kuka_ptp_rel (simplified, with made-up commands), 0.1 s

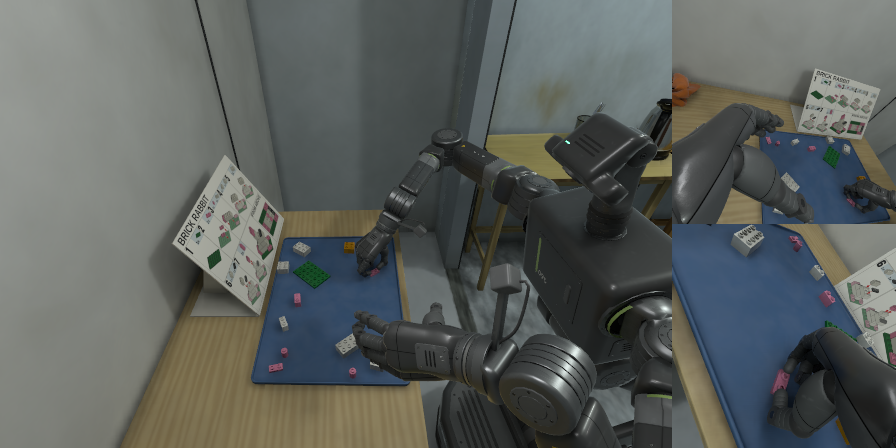R joints 105 71 -100 124 69 -50 31, 472 -235 8, 0 0 -100, 87 49 0, 11, tips 17 28 106, 18 64 108, 6 43 74, -10 40 66, -22 39 60. L joints 86 54 -28 109 93 -77 75, 501 166 336, 0 -84 -54, -100 -3 4, 96, tips 15 12 123, 21 -106 124, 4 -106 125, -13 -107 122, -28 -104 102. Torso joints 165. Camera 597 504 789, -3 -78 -62, -99 8 -6

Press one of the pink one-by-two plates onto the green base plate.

R: GRIP(8.0)
R: SET_thumb({thumb_x 1.0, thumb_y 4.0, thumb_z -0.8})
R: SET_index({index_x 1.0, index_y -3.4, index_z -0.7})
R: SET_middle({middle_x 0.0, middle_y -0.1, middle_z -1.2})
R: SET_ring({ring_x 0.0, ring_y 0.0, ring_z -2.1})
R: SET_little({little_x 0.0, little_y 0.0, little_z -1.0})
